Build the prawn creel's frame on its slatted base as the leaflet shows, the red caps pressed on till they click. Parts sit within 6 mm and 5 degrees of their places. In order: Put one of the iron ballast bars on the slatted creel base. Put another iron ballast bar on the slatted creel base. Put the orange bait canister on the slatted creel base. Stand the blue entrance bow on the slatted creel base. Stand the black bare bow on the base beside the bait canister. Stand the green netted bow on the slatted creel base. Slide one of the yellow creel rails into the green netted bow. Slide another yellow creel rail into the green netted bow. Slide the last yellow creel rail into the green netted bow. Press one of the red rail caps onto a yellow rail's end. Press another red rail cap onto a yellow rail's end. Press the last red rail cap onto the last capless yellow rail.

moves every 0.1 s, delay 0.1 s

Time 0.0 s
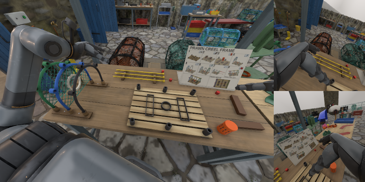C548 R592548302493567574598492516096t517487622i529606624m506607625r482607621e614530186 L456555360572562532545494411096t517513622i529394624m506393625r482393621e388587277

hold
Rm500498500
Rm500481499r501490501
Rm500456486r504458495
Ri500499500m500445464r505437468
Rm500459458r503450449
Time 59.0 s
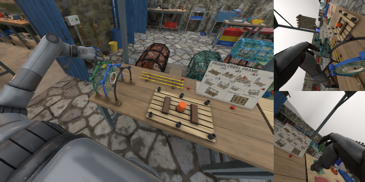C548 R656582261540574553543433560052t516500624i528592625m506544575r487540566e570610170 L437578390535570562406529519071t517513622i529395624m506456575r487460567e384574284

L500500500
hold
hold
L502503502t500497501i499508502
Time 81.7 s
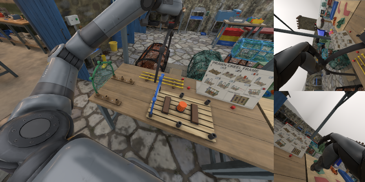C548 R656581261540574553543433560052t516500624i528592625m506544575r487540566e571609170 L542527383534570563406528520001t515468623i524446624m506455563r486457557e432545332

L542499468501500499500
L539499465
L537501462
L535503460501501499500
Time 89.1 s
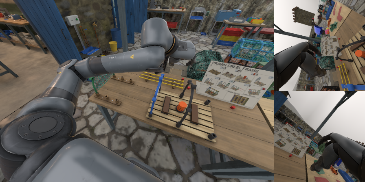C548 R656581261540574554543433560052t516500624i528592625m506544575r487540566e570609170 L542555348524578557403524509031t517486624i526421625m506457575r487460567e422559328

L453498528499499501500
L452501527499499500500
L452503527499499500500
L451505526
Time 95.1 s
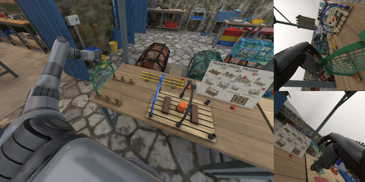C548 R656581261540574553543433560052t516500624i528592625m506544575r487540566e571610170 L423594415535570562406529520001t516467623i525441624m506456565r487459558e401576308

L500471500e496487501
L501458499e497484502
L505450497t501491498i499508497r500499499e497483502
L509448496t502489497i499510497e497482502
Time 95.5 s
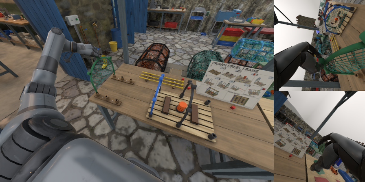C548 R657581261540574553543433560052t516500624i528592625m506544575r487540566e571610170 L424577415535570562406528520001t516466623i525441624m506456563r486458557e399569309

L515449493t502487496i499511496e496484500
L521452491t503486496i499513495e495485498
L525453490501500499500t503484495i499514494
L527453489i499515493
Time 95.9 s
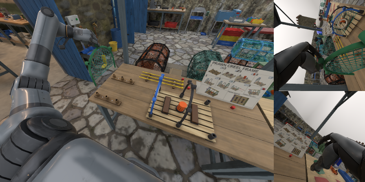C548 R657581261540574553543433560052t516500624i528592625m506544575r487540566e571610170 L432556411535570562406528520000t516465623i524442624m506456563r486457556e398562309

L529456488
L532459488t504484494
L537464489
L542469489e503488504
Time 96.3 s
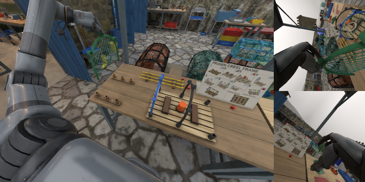C548 R656581261540574553543433560052t516500624i528592625m506544575r487540566e571610170 L444540407535570562406529520000t516465622i525442624m506456563r486457556e398558310

L546475488
L548480488
L550486488
L552490489
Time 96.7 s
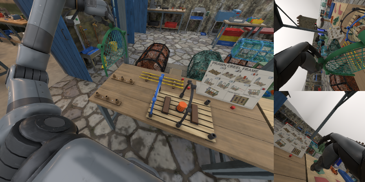C548 R656581261540574553543433560052t516500624i528592625m506544575r487540566e571610170 L465530402535570562406528520000t516464622i525442624m506456563r486457556e400554313

L553494489
L552497490e513499511
L552499490e514499511
L552499489501500499500e517499513
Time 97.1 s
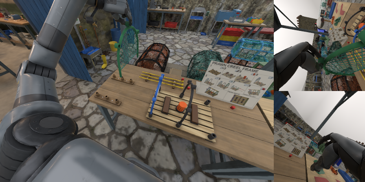C548 R656582261540574553543433560052t516500624i528592625m506544575r487540566e570610170 L488528398535570562406528520000t516464622i525442624m506456563r486457556e406553318

L552499489e520500514
L552499489e523498515
L553499487501501499500
L551499485
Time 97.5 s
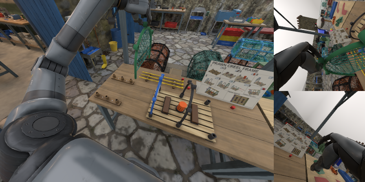C548 R656581261540574553543433560052t516500624i528592625m506544575r487540566e571609170 L511527393535570563406529520000t516464622i525442624m506456563r486457556e415552324

L551499484
L551499483
L550500481
L549500480
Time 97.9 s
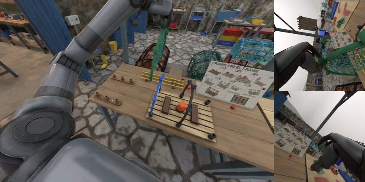C548 R656581261540574553543433560052t516500624i528592625m506544575r487540566e571609170 L534527386535569563407529521000t516464622i525442624m506456563r486457556e427552330

L549499478
L548499477
L547499476t504486495i499516493
L547499474501500499500
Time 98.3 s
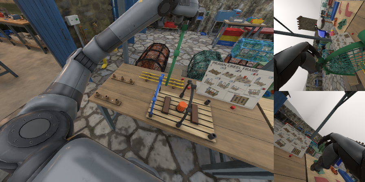C548 R656581261540574553543433560052t516500624i528592625m506544575r487540566e571609170 L555527377535569563406529521000t516464622i525442624m506456563r486457556e442550334

L546499473
L545500472
L545500471
L544499470e536489494
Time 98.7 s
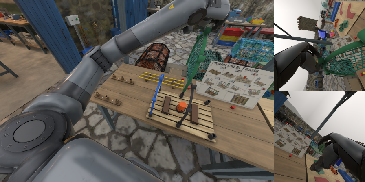C548 R656581261540574553543433560052t516500624i528592625m506544575r487540566e571610170 L578527363535569563407529520000t516465622i525442624m506456563r486457556e463547334

L543499468
L542499468
L542499468
L542500468
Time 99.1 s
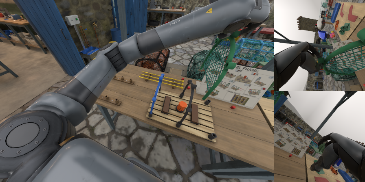C548 R656581261540574553543433560052t516500624i528592625m506544575r487540566e571609170 L595527351535569563407529520000t516465622i525442624m506456563r486457556e475543331

L541503468
L542507467501501499500
L541512468
L538518471501500500500
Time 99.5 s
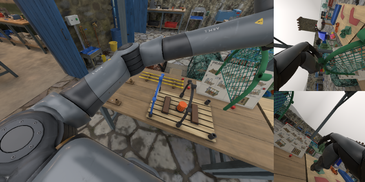C548 R656581261540574553543433560052t516500624i528592625m506544575r487540566e571609170 L614529337536568564407529521000t516465622i525442624m506456563r486457556e492540323

L533528475
L527537480
L516545488e508521495
L506550495e499526501
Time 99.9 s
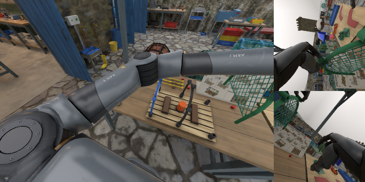C548 R656581261540574553543433560052t516500624i528592625m506544575r487540566e570609170 L628546327535568564407529521000t517465622i525442624m506456563r486457556e504546314

L501553498e495529503
L500552500e495528502
L500549499
L500543499
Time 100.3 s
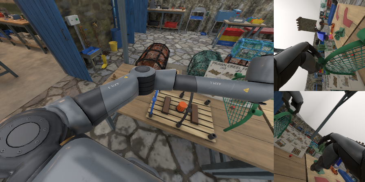C548 R656581261540574553543433560052t516500624i528592625m506544575r487540566e571609170 L629567327535568564407529521000t517465622i525442624m506456563r486457556e503556314

L500531499
L499520500
L499509500
L499502501
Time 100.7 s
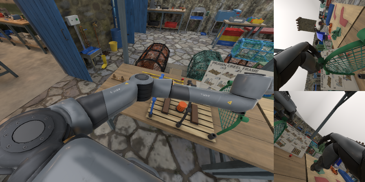C548 R656581261540574553543433560052t516500624i528592625m506544575r487540566e570610170 L629579326536568564407529521000t517465622i525442624m506456563r486457556e501564313

L499499500
hold
hold
hold
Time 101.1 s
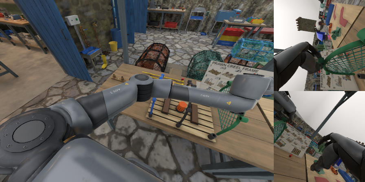C548 R656581261540574553543433560052t516500624i528592625m506544575r487540566e570610170 L629579326536568564407529521000t517465622i525442624m506456563r486457556e501565313

hold
hold
hold
L499500500
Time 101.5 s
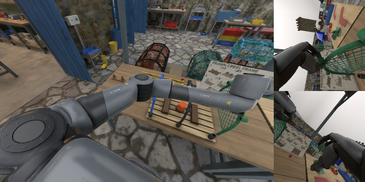C548 R656581261540574553543433560052t516500624i528592625m506544575r487540566e570610170 L629579326536568564407529521000t517465622i525442624m506456563r486457556e501565313

L499502501
L498504502499500501500
L498505502499500502500
L498505501
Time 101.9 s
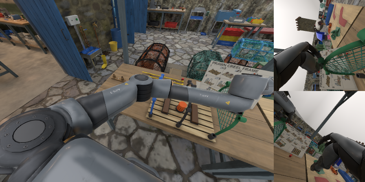C548 R656581261540574553543433560052t516500624i528592625m506544575r487540566e570610170 L628581327535569564406528521000t517465622i525442624m506456563r486457556e501565314

L499505501i499517492
L499505501499499501500
L499505500
L499504499500500500500
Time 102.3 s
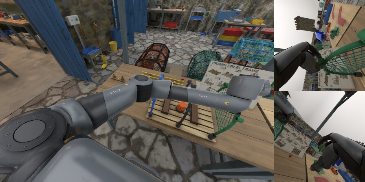C548 R656581261540574553543433560052t516500624i528592625m506544575r487540566e570610170 L628584328533570563406527520000t516465622i525442624m506456563r486457556e501566313

L499505499
L499505500
L500505500
L500505499
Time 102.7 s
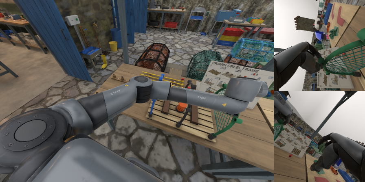C548 R656581261540574553543433560052t516500624i528592625m506544575r487540566e570610170 L628586328533570563406527520000t516465622i525442624m506456563r486457556e501567313

L500505499
L500505499
L500505500
L499505500
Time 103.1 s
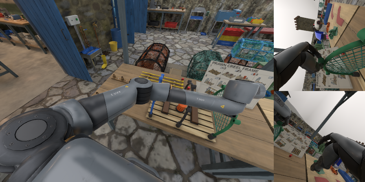C548 R656581261540574553543433560052t516500624i528592625m506544575r487540566e570610170 L628588327533570564406527520000t516465622i525442624m506456563r486457556e501568313

L499505500
L500505500
L500505500
L499505500
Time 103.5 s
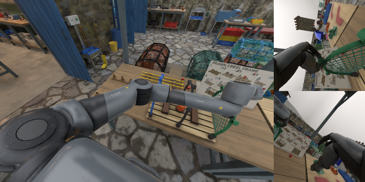C548 R656581261540574553543433560052t516500624i528592625m506544575r487540566e570610170 L628591327533570563406527520000t516465622i525442624m506456563r486457556e501570312

L499505500
L500505499
L500505499
L500504500
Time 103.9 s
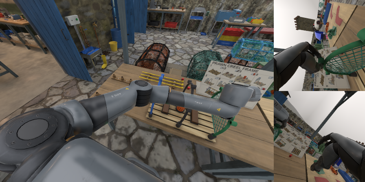C548 R656581261540574553543433560052t516500624i528592625m506544575r487540566e570610170 L628593327533570564406527520000t516465622i525442624m506456563r486457556e500571312

L499503500
L499502500
hold
hold
Lt504487496i499515494
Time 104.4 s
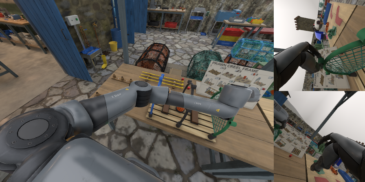C548 R656581261540574553543433560052t516500624i528592625m506544575r487540566e571610170 L628594327534569564406527520000t516465622i525442624m506456563r486457556e500572312

L500503500t502494499i500507498
Lt500501500i500499500
hold
Lt500502500i500499500
Lt500503500i500498500
L499499498t500504500i500497500
L497495496t501513500i501488500m500501505r500502504
L495490492t502517501i502484501m500502507r500503506e497495505
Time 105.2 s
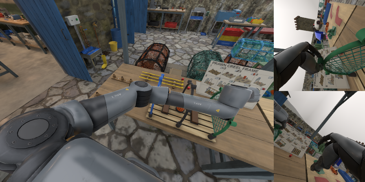C548 R656581261540574553543433560052t516500624i528592625m506544575r487540566e570610170 L628594327533570563406527520006t515469622i525437624m506456563r486457556e500572312

L493486489t501513501i501488501m500500509r500502508e496494506
L494488489e497494505
L496492493m500499504r500500504e498496503
L498496497e499499501
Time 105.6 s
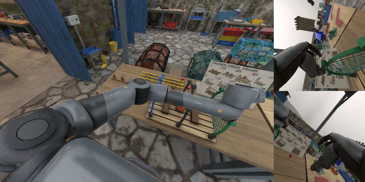C548 R656581261540574553543433560052t516500624i528592625m506544575r487540566e571610170 L626589323534570563406527520027t517484623i526423625m506456572r487460564e499570314

hold
Lm500500501r500500501
hold
hold
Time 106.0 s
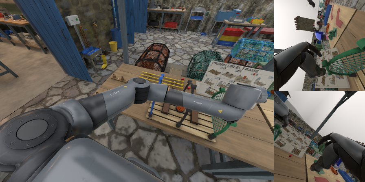C548 R656581261540574553543433560052t516500624i528592625m506544575r487540566e570610170 L625588322533570563406527520028t517485624i526423625m506456574r487460566e499570314

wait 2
Li500499500
Lt500504501i500495501m500500505r500500502
Lt500513501i501485501m500495523r500502515
Lt500521499i502480500m500473542r500489540
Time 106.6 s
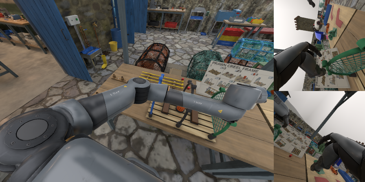C548 R656581261540574553543433560052t516500624i528592625m506544575r487540566e570610170 L625588322533570563406527520030t517486624i526422625m506456576r487460567e499570314

Lt500523497i502481498m500448542r497450551
Li501485497m500444524r495434536
Lr496448512
Lm500484499r498479499
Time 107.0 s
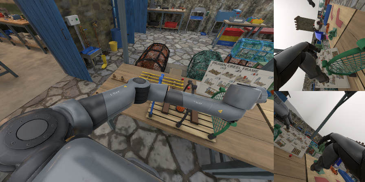C548 R656581261540574553543433560052t516500624i528592625m506544575r487540566e570610170 L625588322533570563406527520090t516510622i529398624m506409625r484418623e499570314

Lr499492498
hold
Lm500499500
hold
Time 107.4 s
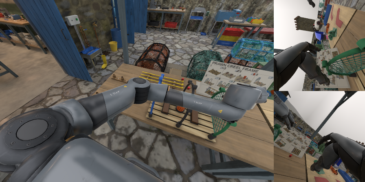C548 R656581261540574553543433560052t516500624i528592625m506544575r487540566e570610170 L625588322533570563406527520096t516512621i529394623m506394624r482393621e499570314

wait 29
L495496502
L489492505
L480485510
L471479514
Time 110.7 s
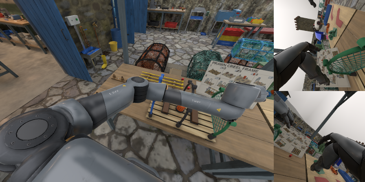C548 R656581261540574553543433560052t516500624i528592625m506544575r487540566e570610170 L623587323534570564406527520096t516512621i529394623m506393625r482393621e497569316

L465475516
L463474517
L464473517
L468476515
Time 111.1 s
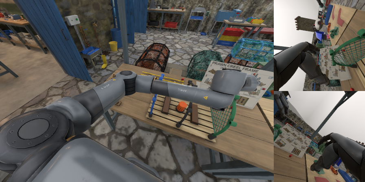C548 R656581261540574553543433560052t516500624i528592625m506544575r487540566e571610170 L609576329534569563406527520096t516512621i529394623m506393625r482393621e485567325

L477483511e479490511
L486490507
L494495503
hold
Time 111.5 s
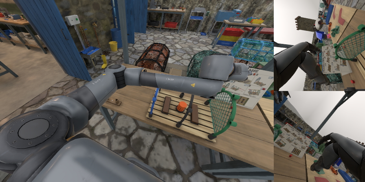C548 R657581261540574553543433560052t516500624i528592625m506544575r487540566e571609170 L598568334534570563406527520096t516512621i529394623m506393625r482393621e475564330

hold
hold
hold
hold
hold
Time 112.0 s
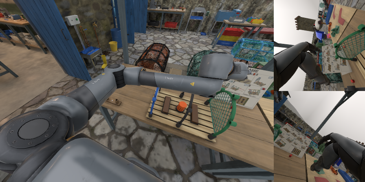C548 R656581261540574553543433560052t516500624i528592625m506544575r487540566e571609170 L598568334533570563406527520096t516512621i529394623m506393625r482393621e475564330

B502500496
B508500487
L500500501 B515500473
R502501501 L502501502 B522499458
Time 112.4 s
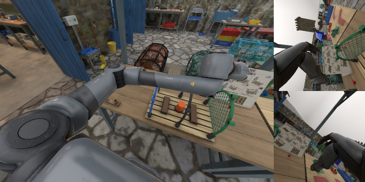C548 R657581261541574554543433560052t516500624i528592625m506544575r487540566e571610171 L598568334534569564406527520096t516512621i529394623m506393625r482393621e474564330

B529498446
R502501499 L503501500 B535498438
B538498433
L501501500 B540497428
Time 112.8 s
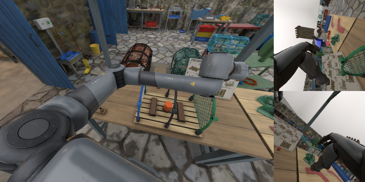C548 R657581260541574553543433560052t516500624i528592625m506544575r487540566e571609170 L598568334534570563406527520096t516512621i529394623m506393625r482393621e471564327

R500500500 B542497424
B543497425
B541497429
B538497433
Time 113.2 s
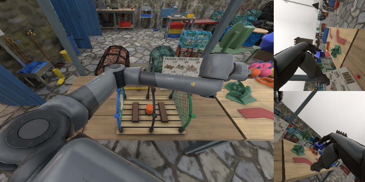C548 R657581260540574553543433560052t516500624i528592625m506544575r487540566e570609169 L598568334533570563406527520096t516512621i529394623m506393625r482393621e475564329

B533497441
B528498451
L498498498 B522499464
R498499500 B516499476
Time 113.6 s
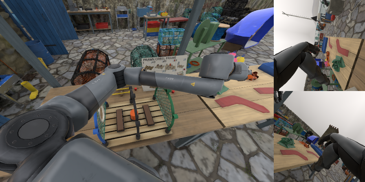C548 R657581260540574553543433560052t516500624i528592625m506544575r487540566e570609169 L598568334533570563406527520096t516512621i529394623m506393625r482393621e473563328

L498499501 B508499487
R498499501 L497499501
hold
hold
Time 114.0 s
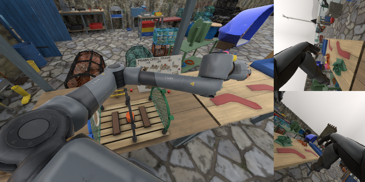C548 R656581261540574553543433560052t516500624i528592625m506544575r487540566e570609170 L598568334533570563406527520096t516512621i529394623m506393625r482393621e475563330

hold
hold
hold
hold
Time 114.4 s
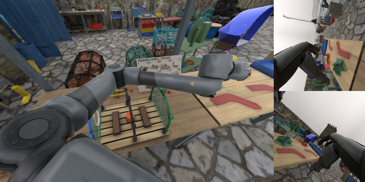C548 R656581261540574553543433560052t516500624i528592625m506544575r487540566e570609170 L598568334533570563406527520096t516512621i529394623m506393625r482393621e474564330

hold
hold
hold
hold
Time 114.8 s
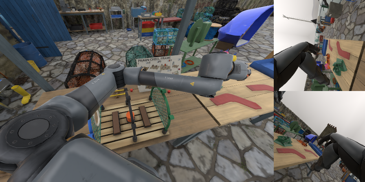C548 R656581261540574553543433560052t516500624i528592625m506544575r487540566e571609170 L598568335533570563406527520096t516512621i529394623m506393625r482393621e475564330

hold
hold
hold
hold
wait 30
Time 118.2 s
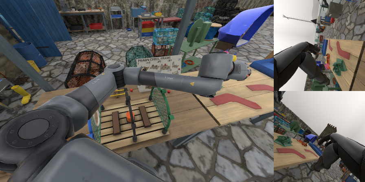C548 R656581261540574553543433560052t516500624i528592625m506544575r487540566e571609170 L598568334533570563406527520096t516512621i529394623m506393625r482393621e475564330

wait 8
L493501502499498500500t500494502i500505501m500502500r500502500
L485501505497496500500t500485502i499512501m500507500r501507500
L473502510495493500500t500482502i499515501m500512500r501512500
L462504515493490500500t500486500i499513500m500512500r501512500
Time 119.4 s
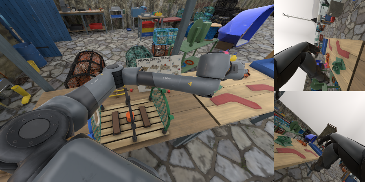C548 R656581261540574553543433560052t516500624i528592625m506544575r487540566e570609170 L595568335532571563405527517092t516506623i528400624m506396625r482396621e472564330

L455504518492488500500t500489500i499513500m500512500r501512500
L452505520491487501500t500494500i499512500m500512500r501512500
L452505520491487501500t500493500i499506500m500512500r501512500e463502503
L452504521491487501500t500497500i500501500m500499500e464501501
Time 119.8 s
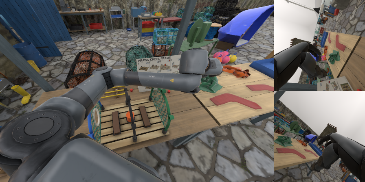C548 R656581261540574553543433560052t516500624i528592625m506544575r487540566e571609170 L573571344520579558404528495056t517489624i527420625m506414625r484414621e455568332

L452505521491486502500t501492500i500502500m500498500r500505500e465502499
L452506521490486502500t501500500i500502500m500503500r500502500
L452507521490486502500t500499500m500505500
L452509521491486502500m500505500
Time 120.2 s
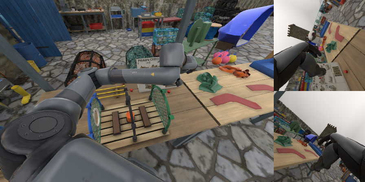C548 R656581261540574553543433560052t516500624i528592625m506544575r487540566e571609170 L554573352509586550407525474049t517484624i526421625m506415625r485421621e443569332

L452511520491486502500t500497500i500502500m500501500
L452513520490486502500t500490499i500506500m500502500
L453515519490486501500t500499500i500501500m500501500
L453516518490485501500t500503500i500498500m500502500e467497487
